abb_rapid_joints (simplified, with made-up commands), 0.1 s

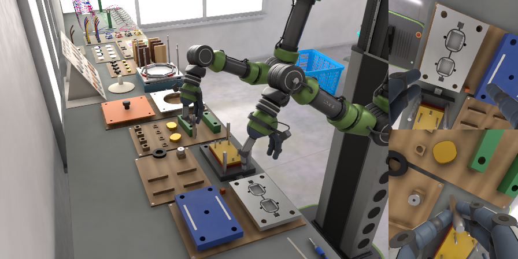R joints -1 8 108 17 -85 152, 538 -186 120, -8 -6 -100, -84 -54 10, 3, tips 0 -9 145, 12 11 146, -12 10 146. L joints -13 -2 127 -18 -88 -157, 467 165 166, 0 0 -100, 97 26 0, 87, tips 0 53 145, 12 -51 147, -12 -51 147. Torso joints 686. Base. Camera 884 830 737, -28 -81 -52, -94 34 -3
T_ROB_R: MoveAbsJ [-1.3,8.0,107.6,17.0,-85.2,151.6], v10, fine, tool0;
T_ROB_R: g_MoveTo 2.5;
T_ROB_R: Set_thumb [0.0,-9.2,144.9];
T_ROB_R: Set_index [11.5,11.2,146.1];
T_ROB_R: Set_middle [-11.5,9.6,146.2];
T_ROB_L: MoveAbsJ [-13.1,-2.3,127.1,-17.5,-88.4,-157.2], v10, fine, tool0;
T_ROB_L: g_MoveTo 87.0;
T_ROB_L: Set_thumb [0.0,52.8,145.0];
T_ROB_L: Set_index [11.5,-51.4,146.7];
T_ROB_L: Set_middle [-11.5,-51.4,146.7];
Set_torso [686.2];
Set_base [0.0,0.0,0.0];

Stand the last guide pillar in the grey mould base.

T_ROB_R: MoveAbsJ [-6.3,4.1,111.1,13.3,-83.6,158.2], v300, fine, tool0;
T_ROB_R: g_MoveTo 0.0;
T_ROB_R: Set_thumb [0.0,-2.0,142.1];
T_ROB_R: Set_index [11.5,4.3,143.5];
T_ROB_R: Set_middle [-11.5,4.3,144.1];
T_ROB_L: MoveAbsJ [-13.1,-2.3,127.0,-17.5,-88.4,-157.2], v10, fine, tool0;
T_ROB_L: g_MoveTo 87.7;
T_ROB_L: Set_thumb [0.0,52.9,145.0];
T_ROB_L: Set_index [11.5,-51.2,146.7];
T_ROB_L: Set_middle [-11.5,-52.0,146.6];
Set_base [-0.2,-0.1,0.0];
